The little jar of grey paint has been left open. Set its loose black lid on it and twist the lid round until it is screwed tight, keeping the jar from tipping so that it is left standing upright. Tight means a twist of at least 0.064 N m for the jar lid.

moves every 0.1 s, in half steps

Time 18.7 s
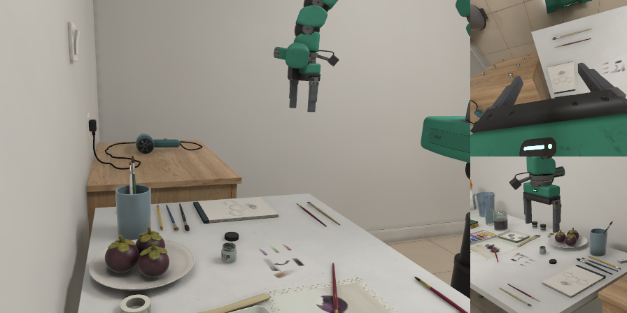C513 R549527531500600500529500404110e592419527

R500498500
R497504489
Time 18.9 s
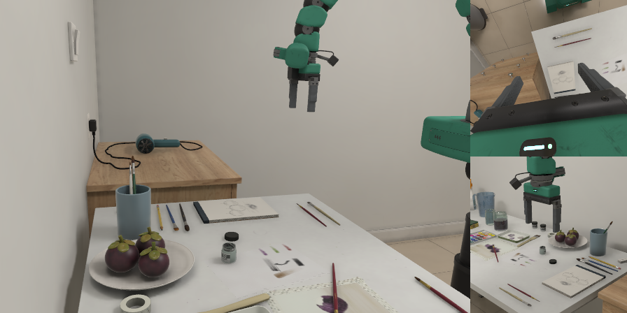C513 R549527531500600500529500404110e592419527

R489512474500500503496
R483522457499500504500
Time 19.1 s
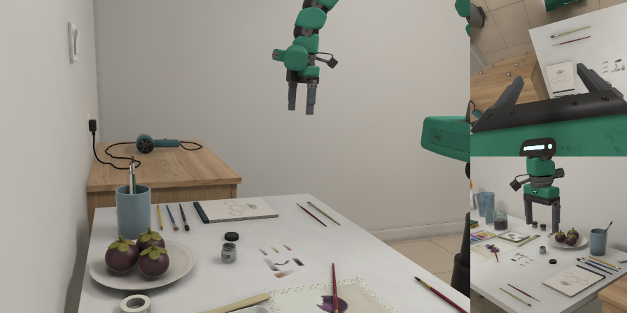C513 R547529527499600500529500404106e590420525

R477528446497500506492
R468534435498502509500
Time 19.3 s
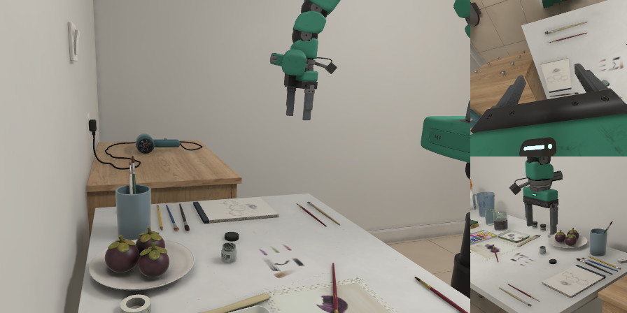C513 R544533520497600499529500404098e588422521

R461540424496502513487
R458546418496502516500
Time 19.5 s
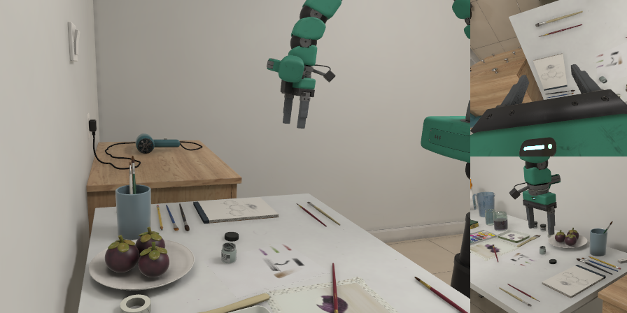C513 R541536513494600499528500404085e584425515

R456548418495502517487
R454548417494500519500
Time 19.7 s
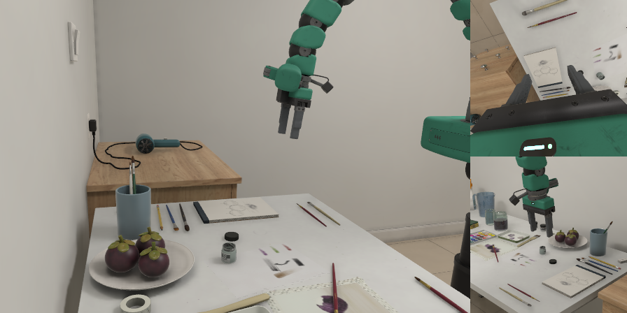C513 R536542504489599497527501404072e581430509

R454548417494502521489
R451552417494502524500
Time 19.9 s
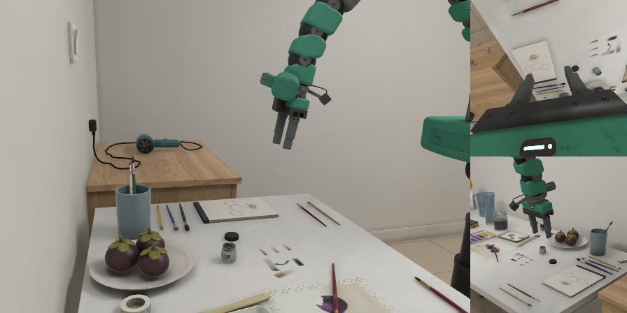C513 R530549493480598495527501404061e578434502

R450556419493502526500
R450556424493502529500
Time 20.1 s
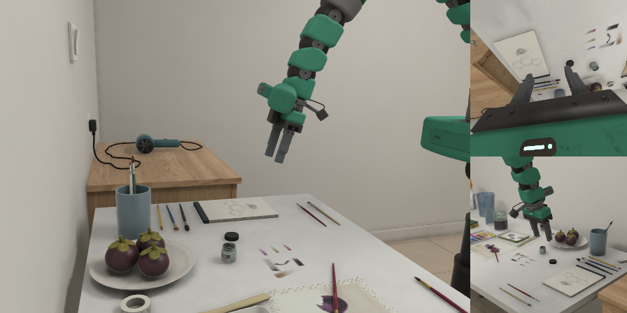C513 R524556484471596493526501403061e574440496

R452554426491502530500
R450560427491502530500
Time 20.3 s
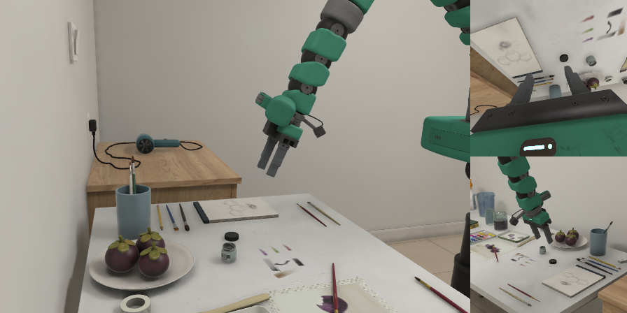C513 R519563476462592491525501403061e572447490

R448562433491504530500
R449566440491502530500
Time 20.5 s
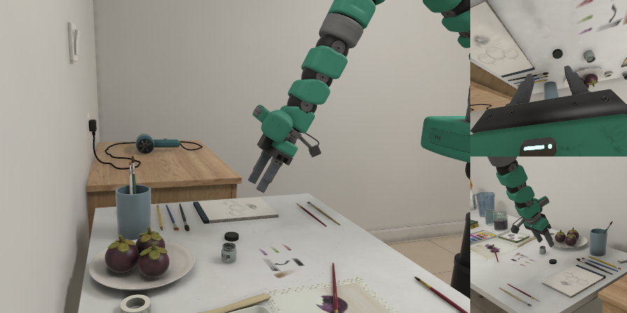C513 R514568470454588490524501403061e569456483

R451568450491502530500
R457562461494502524500
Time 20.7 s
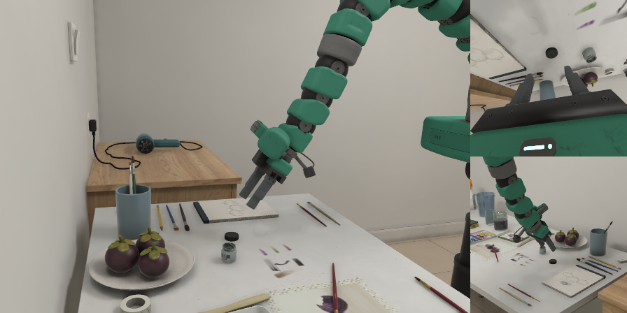C513 R508576464446583487523500403061e566466479

R465552473495502514500
R475538485498500509500
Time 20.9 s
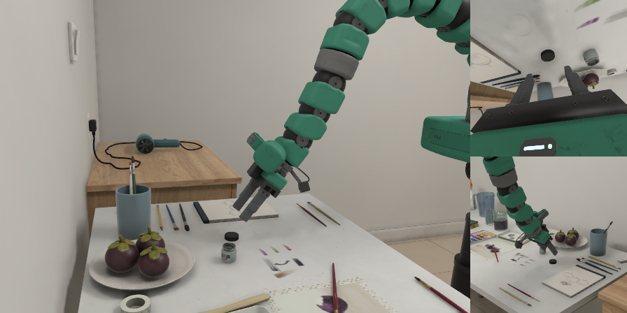C513 R503584461441580486522500402061e564474476

R484524494
R494512497
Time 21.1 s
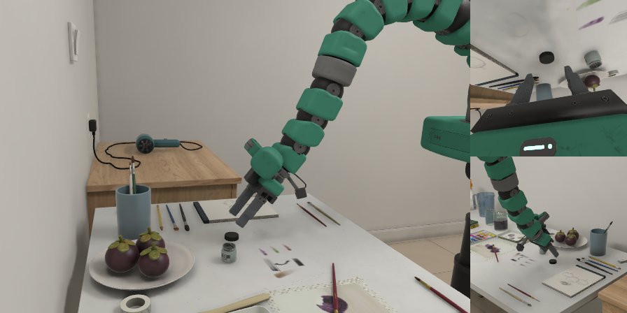C513 R502586460441579486523500403061e563478475

R499504501
hold
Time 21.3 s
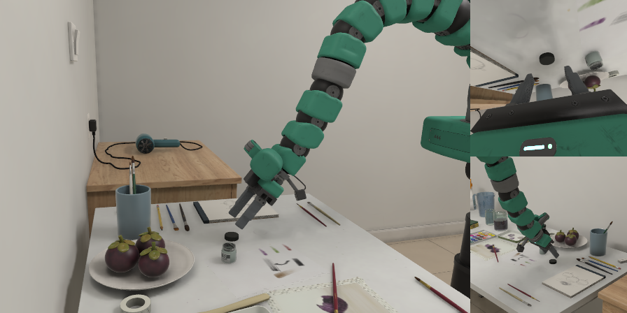C513 R502587460440579486523500403061e562479475

hold
hold
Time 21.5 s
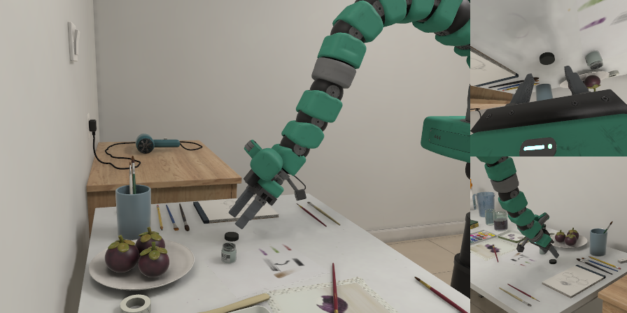C513 R502587460440579486523500403061e562479475

hold
hold
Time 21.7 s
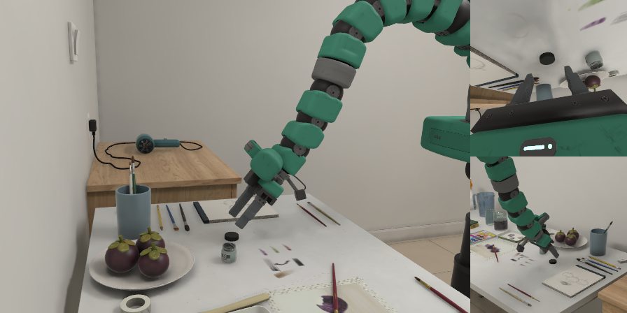C513 R502587460440579486523500403061e562479475

R501496501
R501494501
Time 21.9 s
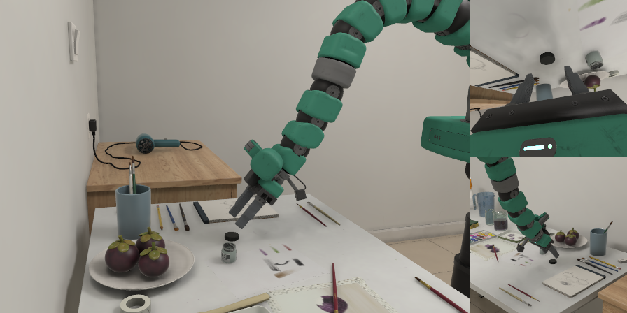C513 R502587460440579486523500403061e562479475

hold
R501496499
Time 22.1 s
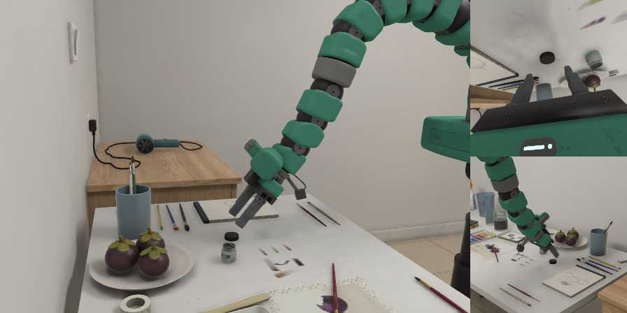C513 R502586460440579486523500403061e563478476

hold
R500498500500500500496
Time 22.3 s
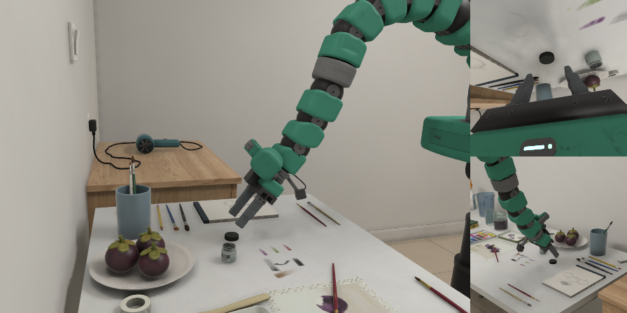C513 R502586460440579486523500403061e563478475

R497504500
R494512497500500500493
